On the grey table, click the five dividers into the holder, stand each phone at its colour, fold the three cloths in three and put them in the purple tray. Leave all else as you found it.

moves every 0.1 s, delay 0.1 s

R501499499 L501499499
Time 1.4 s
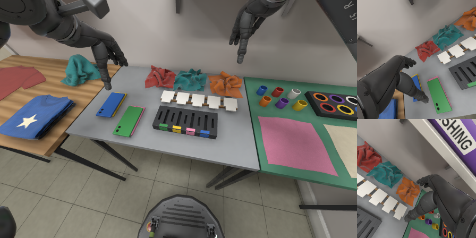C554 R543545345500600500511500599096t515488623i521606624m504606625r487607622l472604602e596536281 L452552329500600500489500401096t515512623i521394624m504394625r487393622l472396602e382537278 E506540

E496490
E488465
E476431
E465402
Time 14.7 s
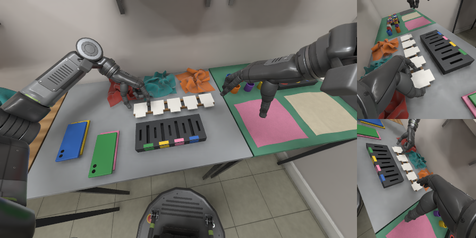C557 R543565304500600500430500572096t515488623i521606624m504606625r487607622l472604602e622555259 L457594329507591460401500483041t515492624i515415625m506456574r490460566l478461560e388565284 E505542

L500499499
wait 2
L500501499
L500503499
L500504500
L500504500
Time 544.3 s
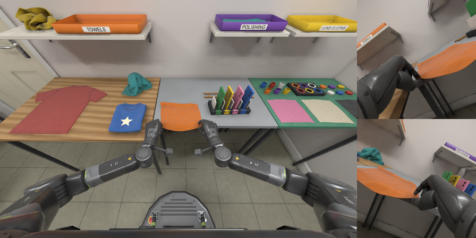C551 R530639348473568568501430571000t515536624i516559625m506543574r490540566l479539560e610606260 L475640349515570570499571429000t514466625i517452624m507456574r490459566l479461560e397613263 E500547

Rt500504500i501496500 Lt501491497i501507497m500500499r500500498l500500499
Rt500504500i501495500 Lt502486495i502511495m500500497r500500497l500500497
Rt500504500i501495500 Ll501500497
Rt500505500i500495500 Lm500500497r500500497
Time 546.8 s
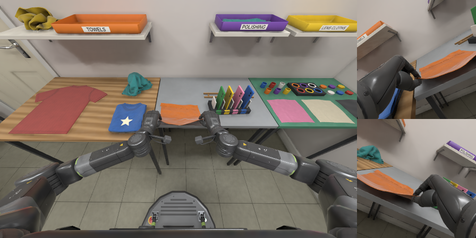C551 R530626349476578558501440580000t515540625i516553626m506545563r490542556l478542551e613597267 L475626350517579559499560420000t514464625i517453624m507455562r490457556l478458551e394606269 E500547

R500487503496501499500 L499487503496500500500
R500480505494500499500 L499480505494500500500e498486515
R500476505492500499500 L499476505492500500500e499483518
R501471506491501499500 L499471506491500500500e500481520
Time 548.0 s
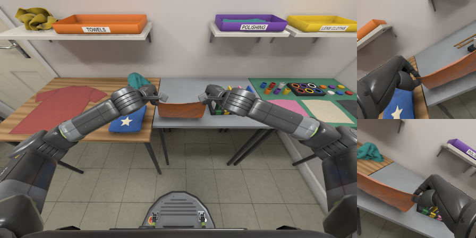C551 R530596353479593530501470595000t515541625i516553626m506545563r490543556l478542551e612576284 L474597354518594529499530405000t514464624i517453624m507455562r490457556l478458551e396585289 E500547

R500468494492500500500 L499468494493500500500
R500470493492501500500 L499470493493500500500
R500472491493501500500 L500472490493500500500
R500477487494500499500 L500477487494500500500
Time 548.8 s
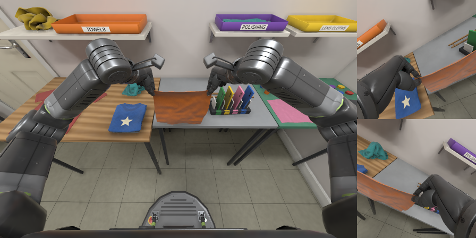C551 R530576345479597511501489599000t515541625i516553626m506545563r490543556l478542551e609563290 L474577345518598511499512401000t514463624i517453624m507455562r490457556l478458551e400573297 E500547

hold
L500499499
hold
hold
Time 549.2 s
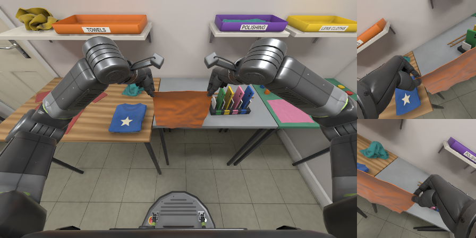C551 R530576343479597510501490599000t515541625i516553626m506545563r490543556l478542551e610562290 L474576344518598510499510401000t514463624i517453624m507455562r490457556l478458551e400573297 E500547

hold
L499499499
hold
hold
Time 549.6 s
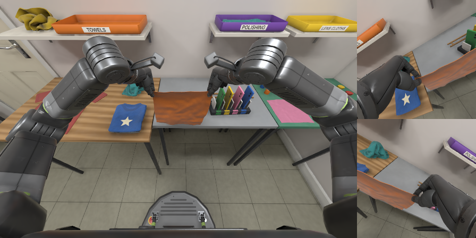C551 R530576343479597510501490599000t515541625i516553626m506545563r490543556l478542551e610562290 L474576344518598510499510401000t514463624i517453624m507455562r490457556l478458551e400573297 E500547

hold
L500499499
hold
hold
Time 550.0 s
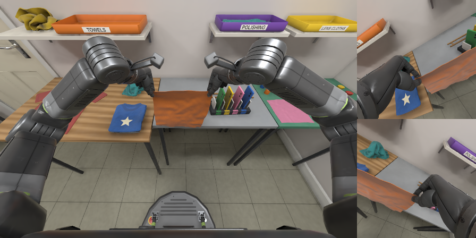C551 R530576343479597510501490599000t515541625i516553626m506545563r490543556l478542551e610562290 L474576344518598510499510401000t514463624i517453624m507455562r490457556l478458551e400573297 E500547

hold
hold
hold
hold
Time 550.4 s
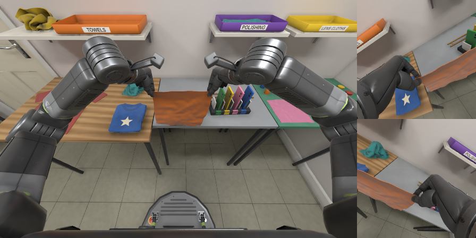C551 R530576343479597510501490599000t515541625i516553626m506545563r490543556l478542551e610562290 L474576344518598510499510401000t514463624i517453624m507455562r490457556l478458551e400573297 E500547

hold
hold
hold
hold
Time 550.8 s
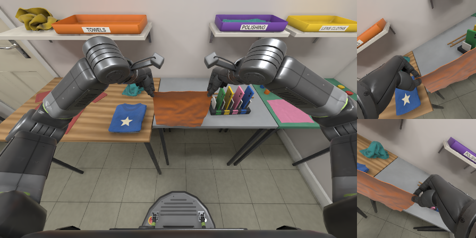C551 R530576343479597510501490599000t515541625i516553626m506545563r490543556l478542551e610562290 L474576344518598510499510401000t514463624i517453624m507455562r490457556l478458551e400573297 E500547

hold
hold
hold
hold
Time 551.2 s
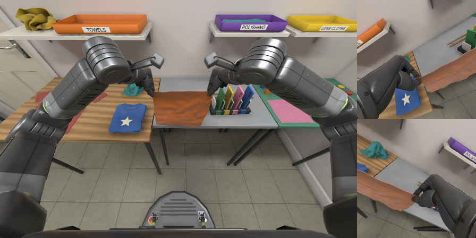C551 R530576343479597510501490599000t515541625i516553626m506545563r490543556l478542551e610562290 L474576344518598510499510401000t514463624i517453624m507455562r490457556l478458551e400573297 E500547

hold
R500503497 L500503498
R499508495 L500508496501500500500
R499513495501500500500 L500514494
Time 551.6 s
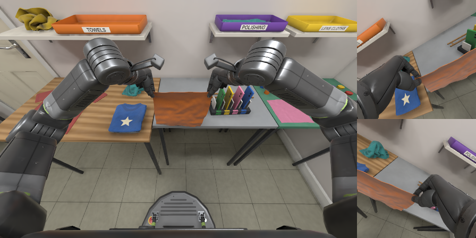C551 R531577342479597510501490599000t515541625i516553626m506545563r490543556l478542551e610563289 L474577343518598510499510401000t514463624i517453624m507455562r490457556l478458551e400573297 E500547

R499517494 L499517494
R500520495 L499520496e493509493
R500522497499500500500 L500522497499500500500
R500524499498500500500 L500524498498500500500
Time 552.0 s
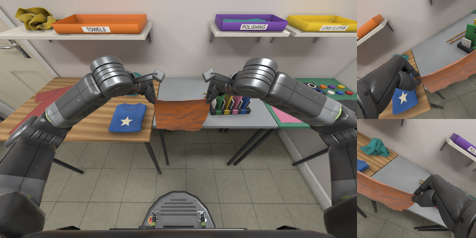C551 R530585341479597511501489599000t515541625i516553626m506545563r490543556l478542551e611566287 L474585341517598510499511401000t514463624i517453624m507455562r490457556l478458551e398577294 E500547

R500524500497500500500 L500523500497500500500
R500523500497500500500 L500523500497500500500
R500523500497500500500 L500523500497500500500
R500523501497500500500e501508496 L499523501497500500500
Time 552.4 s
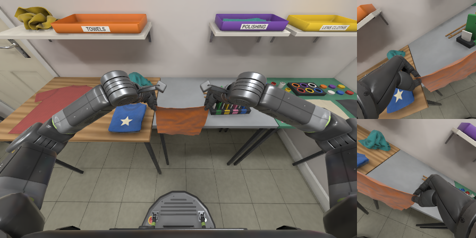C551 R530596341479598507501493600000t515541625i516553626m506545563r490543556l478542551e612571285 L474596341517598506499506400000t514463624i517452624m507455562r490457556l478458551e397582291 E500547

R500522503497500500500e499506498 L499522504498500500500
R500519509498500500500e498505500 L500520509498500500500
R499517513498500500500 L500518513497500500500
R500515517498500500500 L500515517
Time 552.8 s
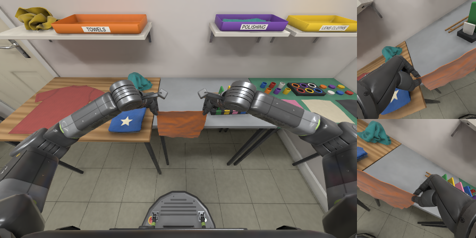C551 R530605344479598503501497600000t515541625i516553626m506545563r490543556l478542551e611575285 L474605344517598502499502400000t514463624i517452624m507455562r490457556l478458551e397586289 E500547

R500514518497500500500 L500514519498500500500
R500513519 L500513519498500500500
R500513519498500500500 L500512519498500500500
R500513519498500500500 L500513519498500500500
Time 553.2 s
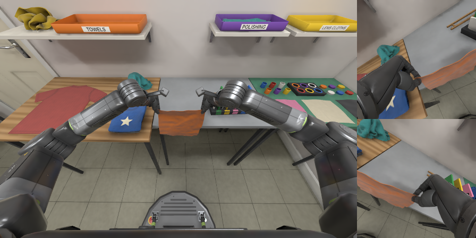C551 R530612352479598499501501600000t515541625i516553626m506545563r490543556l478542551e608577287 L475612353517598498499499400000t514463624i517452624m507455562r490457556l478458551e400588290 E500547

R500513519498500500500 L499513519498500500500
R500512520 L500512519
R500511520499500500500 L500511520499500500500
R500509521 L500509521
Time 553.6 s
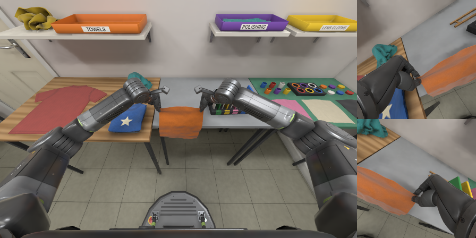C551 R530618361479598496501505600000t515541625i516553626m506545563r490543556l478542551e604579289 L475618361517598495499496400000t514463624i517452624m507455562r490457556l478458551e403589292 E500547

R500507522501501500500 L500507522501499500500e509497507
R500504522502501500500 L500505522
R500504522502500500500 L499503522502500500500
R500503523502500500500 L500504522502500500500
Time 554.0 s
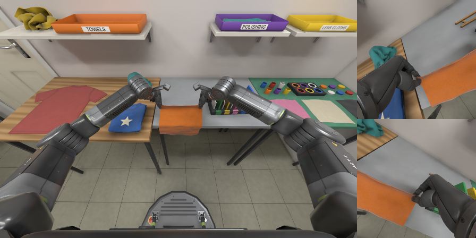C551 R531621370479598496501504600000t515541625i516553626m506545563r490543556l478542551e599580293 L475621371517598496499496400000t514463624i517452624m507455562r490457556l478458551e408588295 E500547

R500504523503500500500e488498508 L500504523503500500500
R500503523503500500500 L500503523503500500500
R500503522503500500500 L499503523504500500500
R500502522506500500500 L500502522506500500500
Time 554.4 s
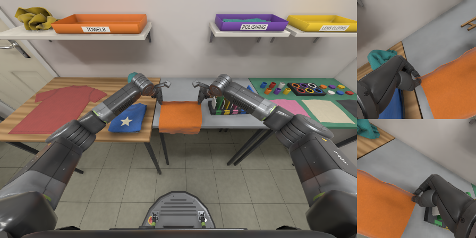C551 R531624381479598499501501600000t515541625i516553626m506545563r490543556l478542551e594580296 L475624382517599499499499400000t514463624i517452624m507455562r490457556l478458551e413587298 E500547

R500501522508500500500 L500501522508500500500
R500500520509500500500 L500499520509500500500
R500499517509500500500 L499499517509500500500
R500499514508501500500 L500499514508500499500
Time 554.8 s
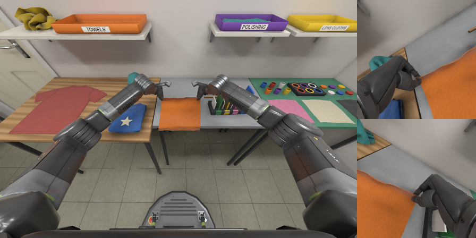C551 R531624391479597510501490599000t515541625i516553626m506545563r490543556l478542551e589581298 L475624392517598510499510401000t514463624i517452624m507455562r490457556l478458551e417587300 E500547

R500499510506501500500 L500499510506500499500
hold
R500499500502500500500 L500499500501499500500
hold
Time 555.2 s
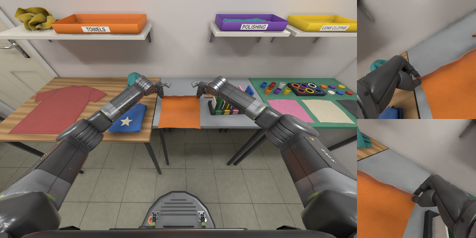C551 R531624395479596517501483599000t515541625i516553626m506545563r490543556l478542551e588582298 L475624396518597516499517401000t514463624i517453624m507455562r490457556l478458551e419588300 E500547

hold
R500498499
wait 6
R500498496501500500500 L500498496502500500500
R499497492503500500500 L500497492503500500500
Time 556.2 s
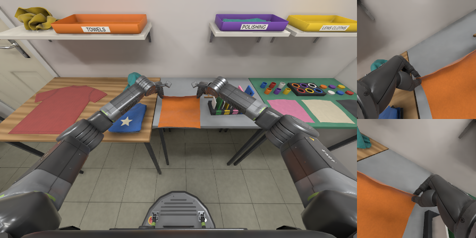C551 R531624395479596517501482598000t515541625i516553626m506545563r490543556l478542551e588582298 L475625396518597517499517401000t514463624i517453624m507455562r490457556l478458551e419588300 E500547

R499497487505500500500 L499497488505500500500
R500497484506500500500 L499496486506500500500
R500498482507500500500e515507489 L500498483508500500500e485509489
R500500481508500500500 L501500482509500500500
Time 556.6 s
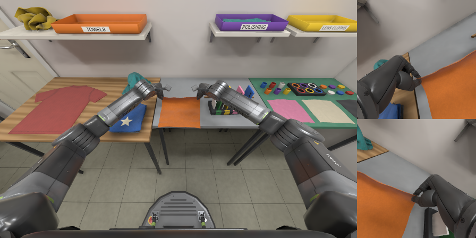C551 R531624390479595524501476597000t515541625i516553626m506545563r490543556l478542551e592585295 L475624392518596523499524403000t514463624i517453624m507455562r490457556l478458551e414591296 E500547

R500503480510500500500 L500504481509500500500
R500505481510500500500 L500504481510500500500
R500506481511500500500 L500506481511500500500
R500506481511500500500 L499507482511500500500
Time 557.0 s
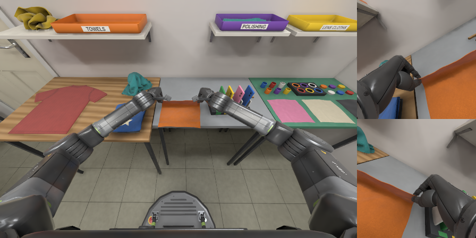C551 R531625383480591536501463593000t515540625i516553626m506545563r490543556l478542551e598590288 L475624384518591536499537407000t514463624i517453624m507455562r490457556l478458551e408597290 E500547

R499509482511500500500 L500509483511501500500
R499510484511500500500 L500510485511500500500
R500513484511500500500 L500513486511500500500
R500513486511500500500 L500513487511500500500
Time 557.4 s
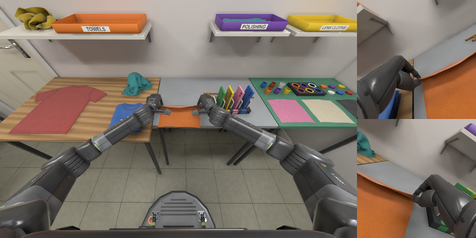C551 R531629376480583552501447585000t515540625i516553626m506545563r490543556l478542551e601601277 L475629378518583552499553415000t514464624i517453624m507455562r490457556l478458551e406608278 E500547

R500513487510500500500e498517481 L500512489510500500500
R500512490509500500500 L500512492509500500500
R500510493507500500500 L500510494507500500500
R499508495504500500500 L500508495504500500500
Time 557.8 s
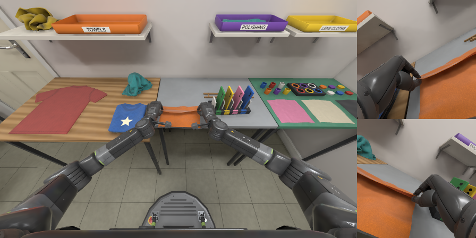C551 R531634372480575563501436577000t515540625i516553626m506545563r490543556l478542551e600607271 L475634375518576563499564423000t514464624i517453624m507455562r490457556l478458551e407613272 E500547

R499503497502500500500
L500500499501500500500
hold
hold
